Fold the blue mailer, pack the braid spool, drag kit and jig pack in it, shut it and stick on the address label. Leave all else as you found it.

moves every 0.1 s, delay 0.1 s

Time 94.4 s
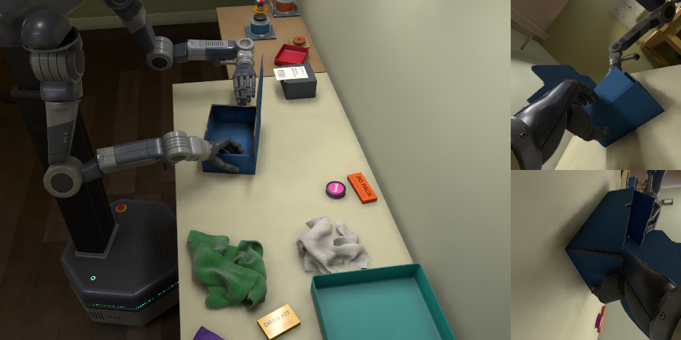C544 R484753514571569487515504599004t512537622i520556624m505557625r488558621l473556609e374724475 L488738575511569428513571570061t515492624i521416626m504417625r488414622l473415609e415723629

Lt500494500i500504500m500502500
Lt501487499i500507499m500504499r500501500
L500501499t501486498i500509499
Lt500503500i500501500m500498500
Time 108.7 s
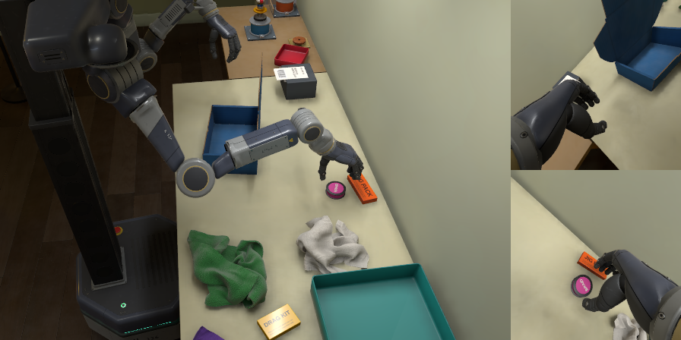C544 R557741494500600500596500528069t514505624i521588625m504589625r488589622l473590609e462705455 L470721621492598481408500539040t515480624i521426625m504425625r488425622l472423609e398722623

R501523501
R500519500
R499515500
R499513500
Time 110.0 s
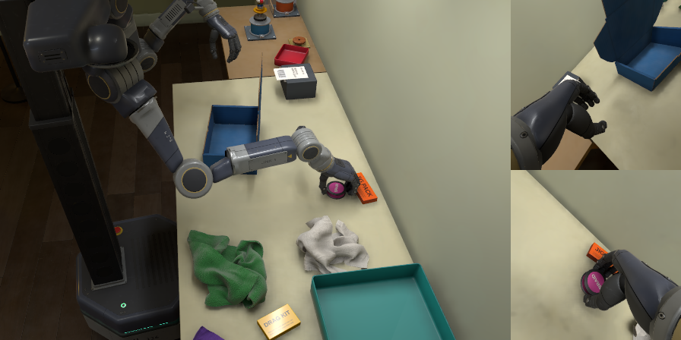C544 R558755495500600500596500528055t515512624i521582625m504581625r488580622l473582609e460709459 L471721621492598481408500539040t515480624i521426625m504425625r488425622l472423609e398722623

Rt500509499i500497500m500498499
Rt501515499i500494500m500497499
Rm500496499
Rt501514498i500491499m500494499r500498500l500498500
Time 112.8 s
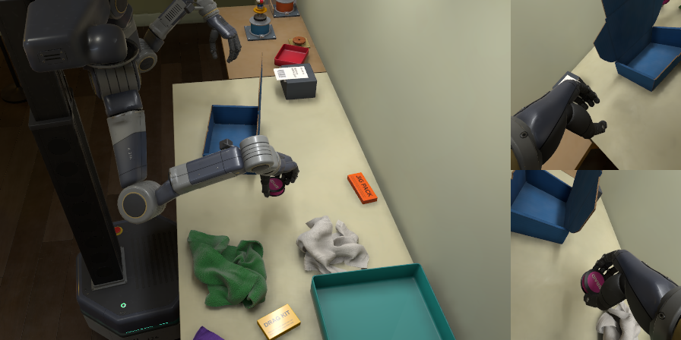C544 R508731474501600500547500588052t516514624i521581625m504581625r488575622l473577609e430713442 L470721620492598481408500539040t515480624i521426625m504425625r488425622l472423609e398722623

R446500502500483501500
R450500512500484501500
R457500524500485501500
R472500537500489501500
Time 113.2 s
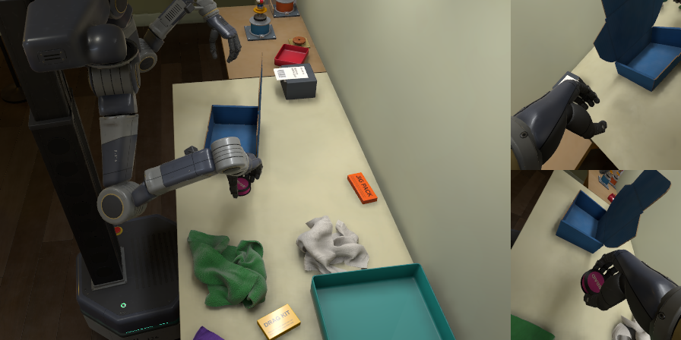C544 R485730475501600500523500597052t516514624i521581625m504581625r488575622l473577609e417717446 L470721620492598481408500539040t515480624i521426625m504425625r488425622l472423609e398721623

R486500547500493501500e504508513
R496500552e512505509
R501500553501498501500
R503500553
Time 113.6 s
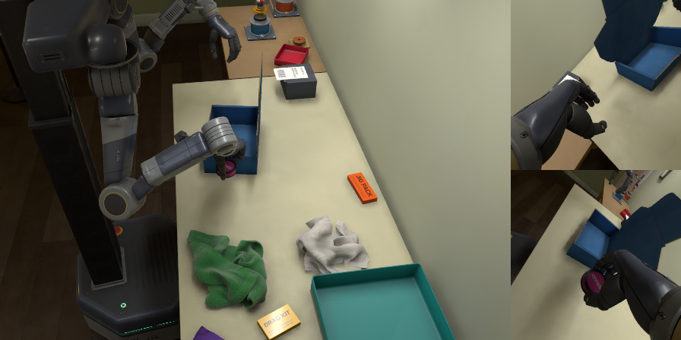C544 R478731494501600499511501599052t516514624i521581625m504581625r488575622l473577609e417721453 L470721621492598481408500539040t515480624i521426625m504425625r488425622l472423609e398721623

R503500552501498500500
R503499552
R503499552500499499500
R504499552500499499500
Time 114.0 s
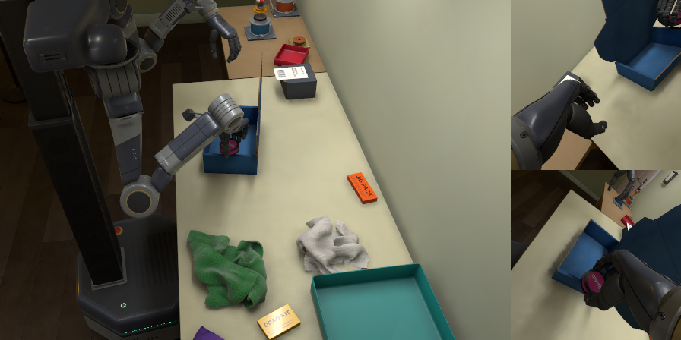C544 R479731517500600500509500600052t516514624i521581625m504581625r488575622l473577609e428722456 L470721621492598481408500539040t515480624i521426625m504425625r488425622l472423609e398722623

R504499552501499500500
R504499552501498500500e540490512
R504499550t500514498i499492499e539489515
R503500545501499499500e533490518
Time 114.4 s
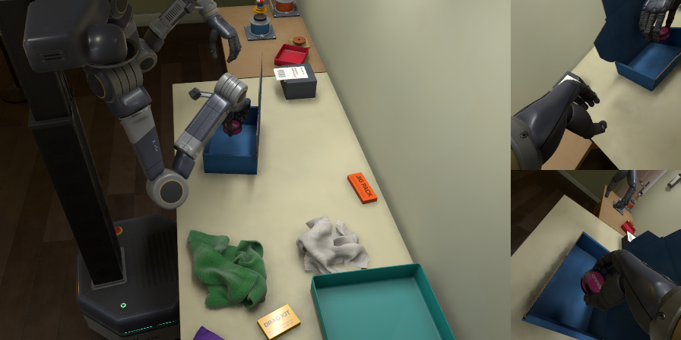C544 R481731540499600499506501600052t516514624i521581625m504581625r488575622l473577609e445719460 L470721621492598481408500539040t515480624i521426625m504425625r488425622l472423609e398721623

R502499536
R502499520
hold
hold
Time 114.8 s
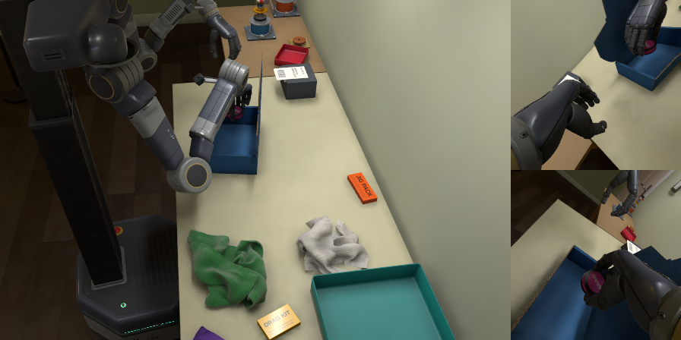C544 R482731555500600499505501600052t515514624i521581625m504581625r488575622l473577609e456715467 L470721621492598481408500539040t515480624i521426625m504425625r488425622l472423609e398721623

hold
hold
hold
hold
R500500499
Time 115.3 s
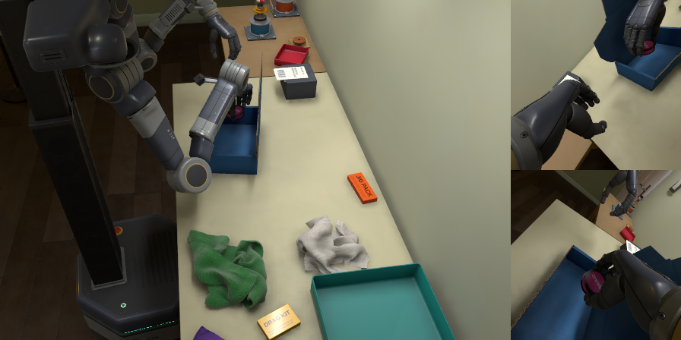C544 R482731555500600500505500600052t515514624i521581625m504581625r488575622l473577609e456715467 L470721621492598481408500539040t515480624i521426625m504425625r488425622l472423609e398721623

hold
R499500499
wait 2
R499514499
R499529499
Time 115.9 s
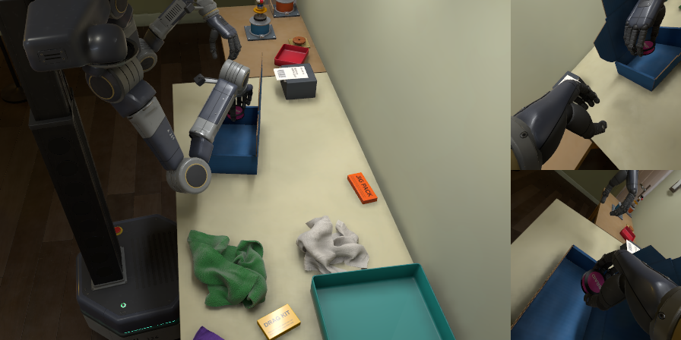C544 R482731555500600500505500600052t515514624i521581625m504581625r488575622l473577609e456715467 L470721621492598481408500539040t515480624i521426625m504425625r488425622l472423609e398721623

R499537499
R499539499
R499532499
R500522499e491504499
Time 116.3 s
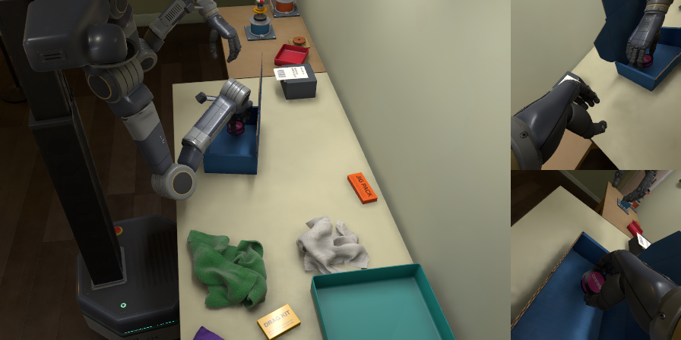C544 R482748555500600500505500600052t515514624i521581625m504581625r488575622l473577609e446721467 L470721621492598481408500539040t515480624i521426625m504425625r488425622l472423609e398721623

R500516500
R500512499t499511499i499494500m501496500
R498506499t500504500i500498500m500499500
Rt500499500i500501500m500501500r500501500l500501500
